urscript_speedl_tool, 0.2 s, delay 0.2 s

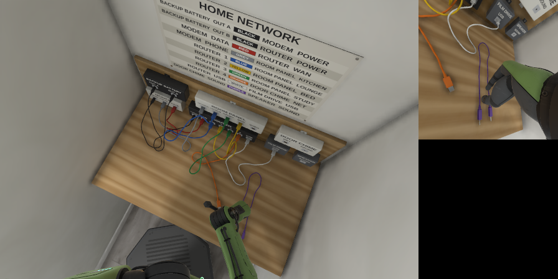R 103 1192 61, -3 96 -28, 77 20 60, 7, tips 15 31 124, 16 62 125, 6 43 75, -10 40 66. Base. Camera 2063, -1 95 31, 100 1 0

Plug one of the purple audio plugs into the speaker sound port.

speedl(in_tool([-0.083, 0.031, 0.018, 0.18, -0.30, 1.15]), a=5)
rq_move(236)
set_thumb([0.000, 0.000, 0.000])
set_index([0.000, 0.000, 0.000])
set_middle([0.000, 0.000, 0.000])
set_ring([0.000, 0.000, 0.000])
set_base([0.000, 0.000, 0.00])
